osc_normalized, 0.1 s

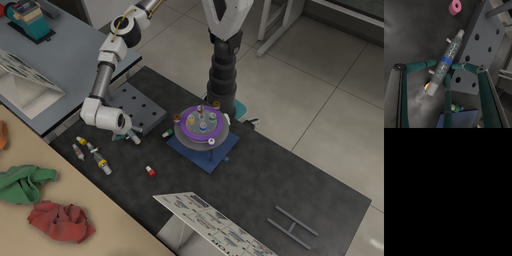R 570 -13 33, -32 -32 -89, -94 1 34, 40, tips 0 -43 199, 16 9 200, -15 9 199. Base. Camera 861 740 1130, -37 -43 -82, -74 67 -2

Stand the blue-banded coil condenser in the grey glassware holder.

[0.000, 0.000, 0.000, 0.000, 0.000, 0.000, 0.59, 0.000, 0.057, 0.000, 0.000, 0.000, 0.000, 0.000, 0.000, 0.000, 0.000, 0.000, 0.000]
